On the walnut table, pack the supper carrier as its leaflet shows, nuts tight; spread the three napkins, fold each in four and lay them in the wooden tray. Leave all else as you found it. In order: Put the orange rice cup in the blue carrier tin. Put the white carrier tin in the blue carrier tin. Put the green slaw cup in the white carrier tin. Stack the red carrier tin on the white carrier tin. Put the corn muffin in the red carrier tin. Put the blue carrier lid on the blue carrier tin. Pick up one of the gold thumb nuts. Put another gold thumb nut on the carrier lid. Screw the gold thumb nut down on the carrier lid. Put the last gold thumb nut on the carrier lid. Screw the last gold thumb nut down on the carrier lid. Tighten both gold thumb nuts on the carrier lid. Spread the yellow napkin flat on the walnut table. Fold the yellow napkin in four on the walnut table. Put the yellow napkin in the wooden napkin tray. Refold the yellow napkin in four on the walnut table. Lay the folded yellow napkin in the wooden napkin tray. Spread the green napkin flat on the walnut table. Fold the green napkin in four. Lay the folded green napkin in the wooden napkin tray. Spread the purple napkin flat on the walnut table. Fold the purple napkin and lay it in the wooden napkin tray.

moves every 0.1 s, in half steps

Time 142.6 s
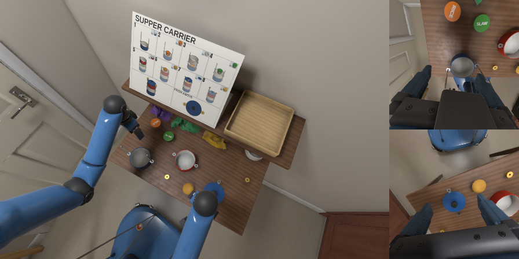C567 R513711254500600500421500562094e485674182 L434703333500600500579500438094e406669262

hold
B502500503
B508498510
B516497519
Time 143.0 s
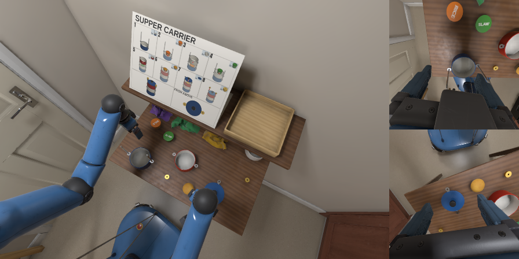C567 R513711255500600500420500560094e486674184 L432703333500600500580500440094e406669263

L503502504 B523496527
B528495532
B530494535
B529495535
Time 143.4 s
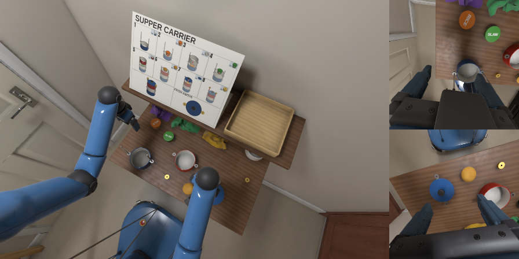C567 R515712275500600500414500552094e494674197 L426704343500600500586500448094e407669269

B525496531
B520497525
B513497517
hold
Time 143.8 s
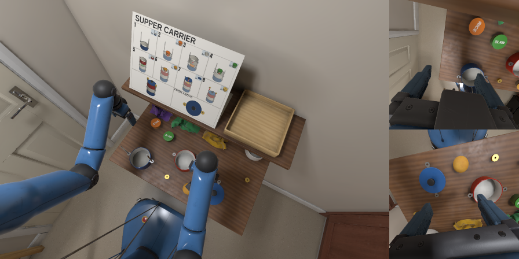C567 R514712286500600500411500546094e500674209 L421704349500600500589500454094e407669274

hold
hold
hold
hold
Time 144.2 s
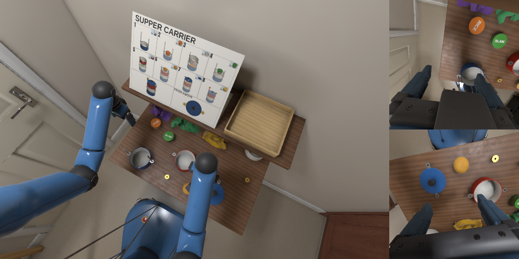C567 R514711285500600500411500546094e500674209 L421703348500600500589500454094e407669273

hold
hold
R500508500e500510500 L500508500e500510500
R499524497e500524500 L499522497e500524500
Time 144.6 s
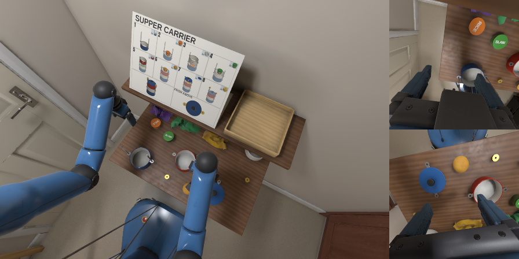C567 R514713285500600500411500546094e500674209 L421705348500600500589500454094e407670273

R499538497e500536500 L499538497e500536500
R500548500e499540497 L500550500e499542497
R500550500e499542497 L500550500e499542497
R500544500e500542500 L502542501e500542500
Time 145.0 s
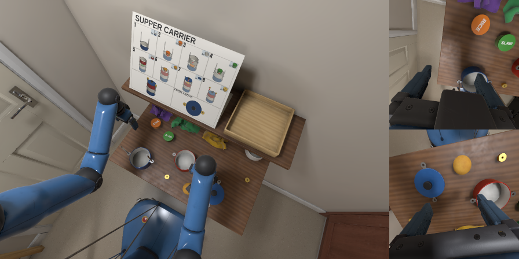C567 R514722285500600500411500546094e500683209 L421714348500600500589500454094e407678273

R500538500e500542500 L502538501e500542500
R500538500e500542500 L500538500e500540500
R500532500e501540503 L498532499e499540502
R500518500e501530503 L498518499e500530504
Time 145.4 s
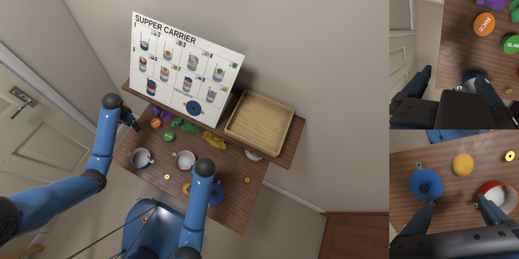C567 R514731285500600500411500546094e500692209 L421723348500600500589500454094e407688273

L500504500
hold
hold
hold
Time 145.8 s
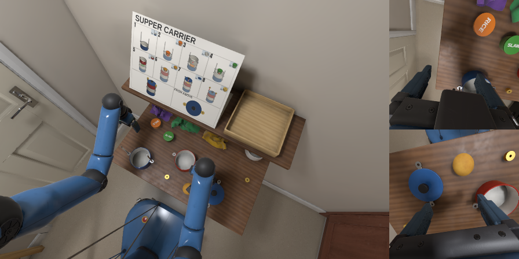C567 R514731285500600500411500546094e500694209 L421723348500600500589500454094e407689273

hold
L503506499
L506514501
L513524500
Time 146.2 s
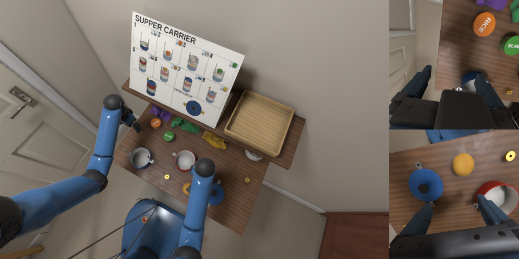C567 R514732285500600500411500546094e500694209 L422725348500600500589500454094e407689273

L520532500500500500494
L527544499
L531554499500500500490
L533562500
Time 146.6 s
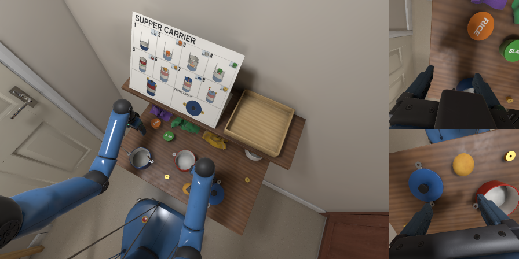C567 R514732285500600500411500546094e500694209 L427734348500600499589500454085e408689272

L537562502501500498496
L539558507
L540554514
L538544522
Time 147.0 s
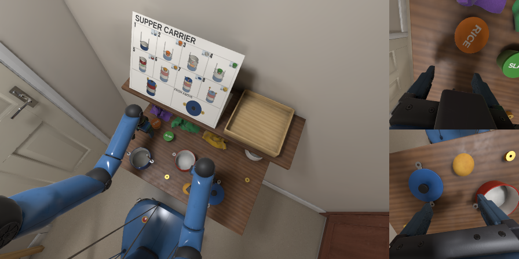C567 R514731285500600500411500546094e500694209 L437749350500600499589500454081e411688274

L537534529
L534522536
L532514541
L527506541
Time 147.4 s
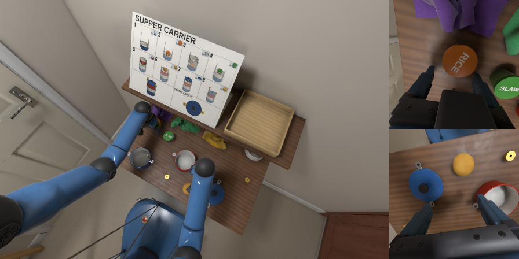C567 R514732285500600500411500546094e500694209 L444754359500600499589500454081e416683283

L523502540
L517500534
L514498526
L509498518
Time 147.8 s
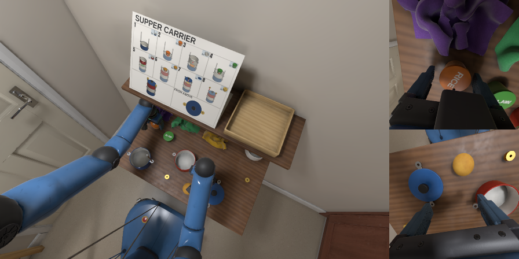C567 R514732285500600500411500546094e500694209 L448754365500600500589500454081e420676293

L504498511
hold
hold
L500500500
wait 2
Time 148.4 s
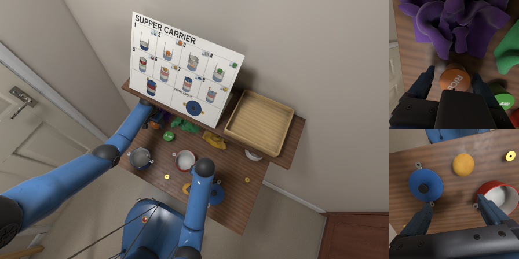C567 R514732285500600500411500546094e500694209 L448754366500600500589500454081e421675294

L502498496500500500496
L501498494
L500500496
hold
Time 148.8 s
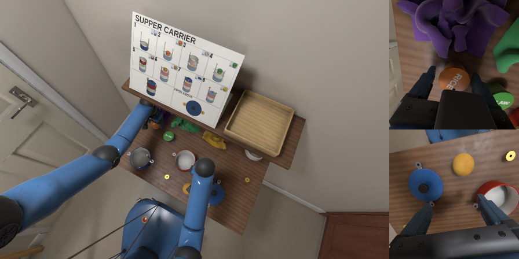C567 R514732285500600500411500546094e500694209 L448754366500600500589500454077e421675293

L500500500500500500496
hold
L500500500500500500496
hold
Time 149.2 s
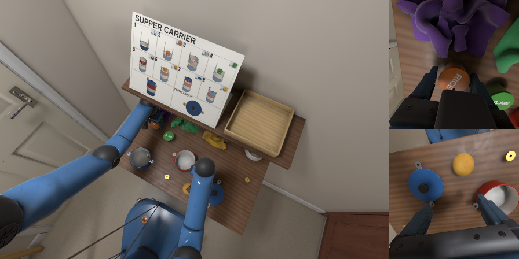C567 R514732285500600500411500546094e500694209 L449754366500600500589500454069e421675294

L500498500500500500496
hold
L500500500500500500496
hold
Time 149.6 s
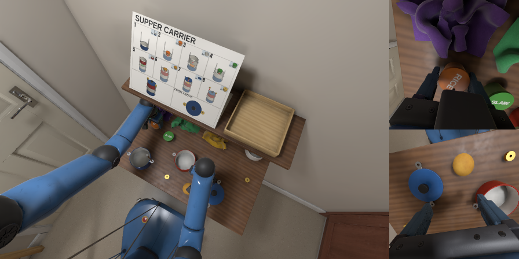C567 R514732285500600500411500546094e500694209 L449754366500600500589500454061e421675294

L500498500500500500496
L500498500
L498500499500500500496
hold
L500498500
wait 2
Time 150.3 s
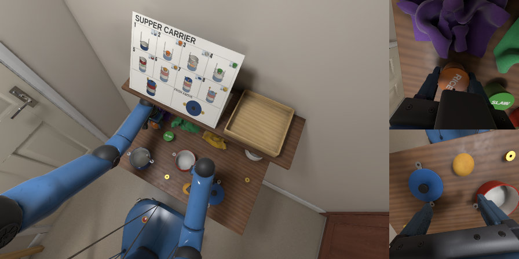C567 R514732285500600500411500546094e500694209 L448754366500600500589500454058e421675294

L501498498
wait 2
L500498500
hold
L498498499
L497496496
L494494489
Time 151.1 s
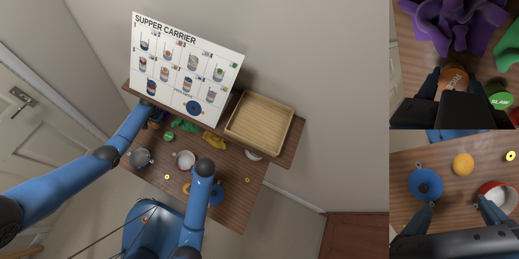C567 R514732285500600500411500546094e500694209 L448754366500600500589500454058e420676293

L490492478500504500500
L487490467500510500500
L483486457500514500500
L482484449500518500500
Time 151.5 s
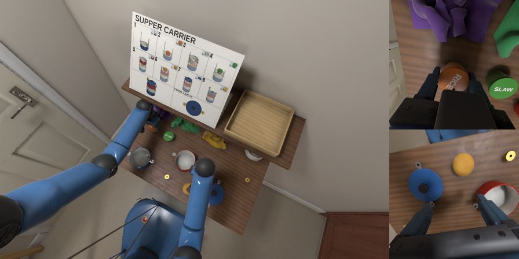C567 R514732285500600500411500546094e500694209 L446751359500600500586500448058e417682285

L481480447499524502500
L483476450499528502500
L489470457500530500500
L493466464498532499500
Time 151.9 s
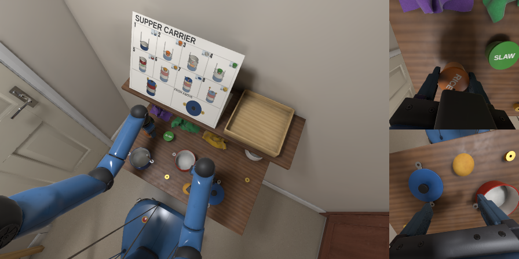C567 R514732285500600500411500546094e500694209 L442746348500600501573500432058e413688273

L495464469497532501500
L495464473499530502500
L495466473500526500500
L495470469500522500500
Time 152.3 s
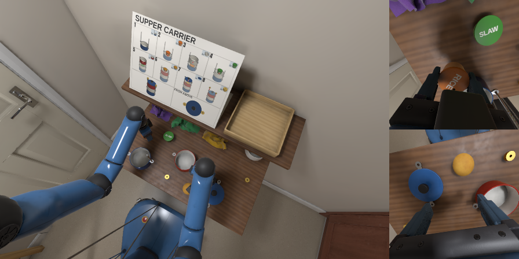C567 R514732285500600500411500546094e500694209 L441738342500600500556500417058e412690268

L493476464500520500500
L489484457500514500500
L485490451500506500500
L485496447
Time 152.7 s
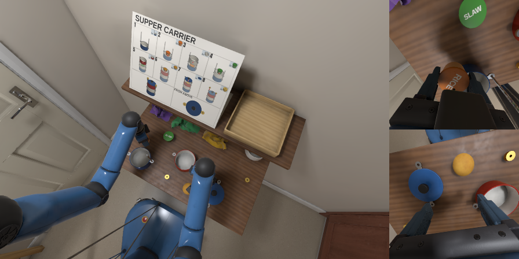C567 R514732285500600500411500546094e500694209 L439734332500600501547500412058e409693260

L484498444498502499500
L486498445
L487500448
L487500452
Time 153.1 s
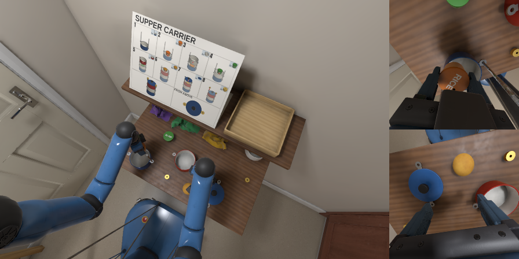C567 R514732285500600500411500546094e500694209 L435734320500600500546500411058e404695249

L490500460
L491500472
L493500481
L498500490
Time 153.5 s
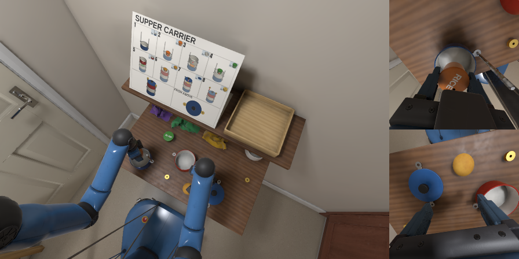C567 R514732285500600500411500546094e500694209 L434734314500600500546500411058e402695243

hold
hold
hold
L498504499
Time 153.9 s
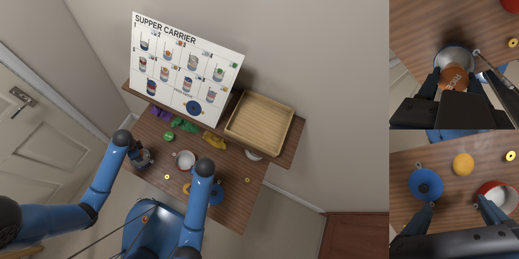C567 R514732285500600500411500546094e500694209 L434734313500600500546500411058e402695243

L498512499
L500524500
L500534500
L500540500
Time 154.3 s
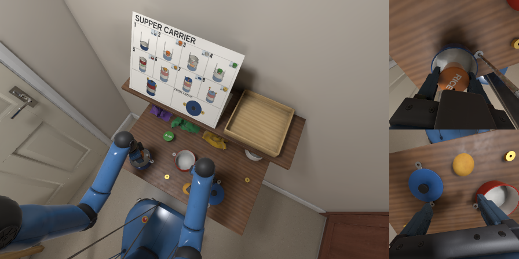C567 R514732285500600500411500546094e500694209 L433739313500600500546499411058e401696242

L501544498
L501542498
L500536500
L500524500
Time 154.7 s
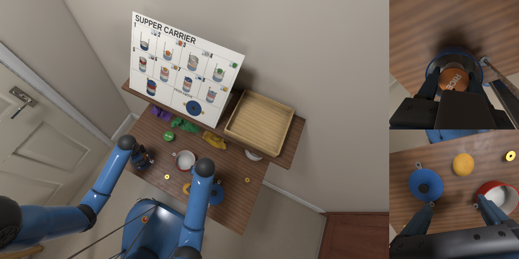C567 R514732285500600500411500546094e500694209 L434749313500600500546499411058e401696241

L500514500
hold
hold
hold
L500500500
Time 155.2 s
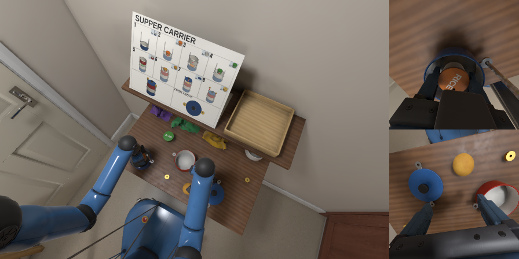C567 R514732285500600500411500546094e500694209 L434751313500600500546500411058e401696241

L500502500
L500504500
L500504500
L500504500
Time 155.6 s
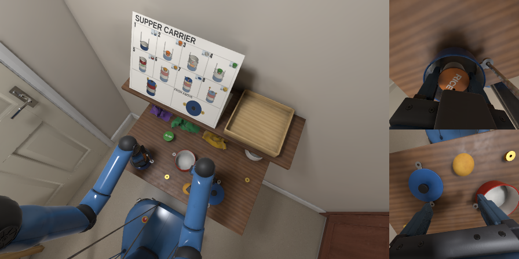C567 R514732285500600500411500546094e500694209 L434752313500600500546500411058e401696241

L499504497
L499504497
L500506500
L500506500
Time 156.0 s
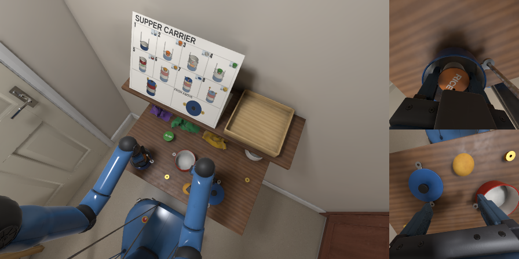C567 R514731285500600500411500546094e500694209 L434752313500600500546500411058e401695240

L500500500
hold
hold
hold
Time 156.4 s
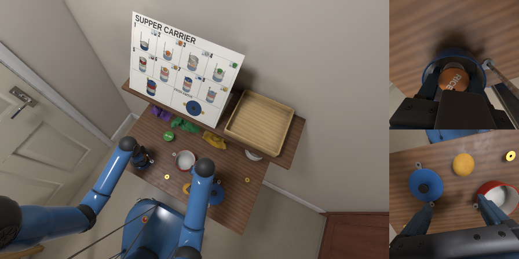C567 R514732285500600500411500546094e500694209 L434752313500600500546500411058e400696240

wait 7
L500498500500500500510
L500494500500500500507
L500486500
L500474500
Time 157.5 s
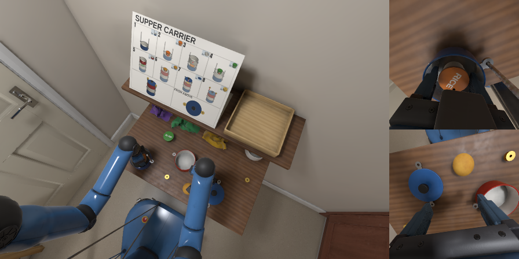C567 R514732285500600500411500546094e500694209 L434751313500600500546499411068e401696240

L500462500
L500454500
L500450500
L501450507
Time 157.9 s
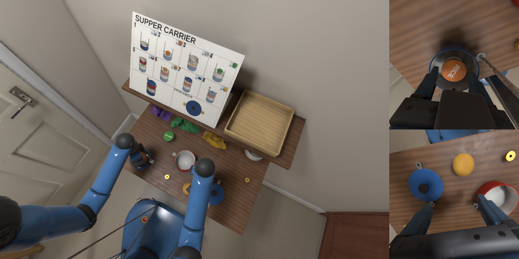C567 R514732285500600500411500546094e500694209 L434741313501600500546500411065e401696241

L502452519500498500500
L505460537503494499500
L503470554505492498500
L504478568508490497500
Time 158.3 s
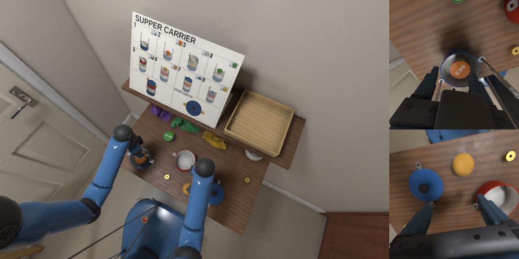C567 R514732285500600500411500546094e500694209 L434733321501600502550501413065e404695248

L505482575509488495500
L501484578510486493500
L497484578512484493503
L484484568512482493500
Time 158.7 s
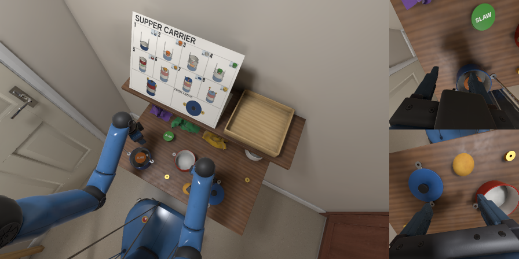C567 R514732285500600500411500546094e500694209 L434729338505599510559505419065e407693259

L467482557513480491508
L449482547512478488500
L438482539512476488504
L429484533514476489500
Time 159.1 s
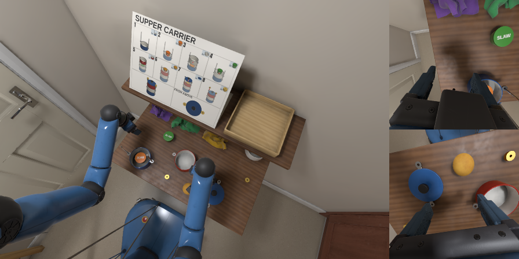C567 R514732285500600500411500546094e500694209 L426726348510598518570506429077e404693262

L429486529515478487503
L429486515512478488500
L429488500510480489500
L431490483509484491500
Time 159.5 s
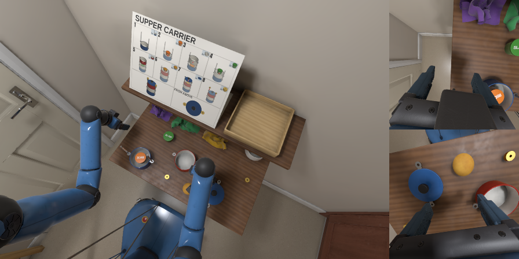C567 R514732285500600500411500546094e500694209 L408722352516594531583504444080e400694259

L434492471507486490500
L440494468506486492500
L450496470504488495500
L464498479502492496500
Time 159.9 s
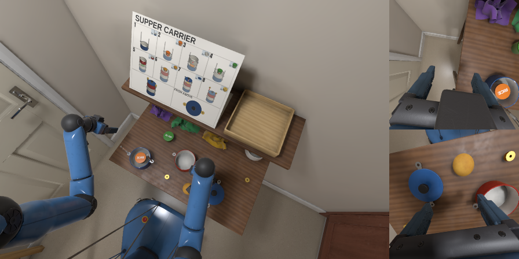C567 R514732285500600500411500546094e500694209 L395721346518591537588502453080e398695250

L479498488502496496500
L492500494
hold
hold
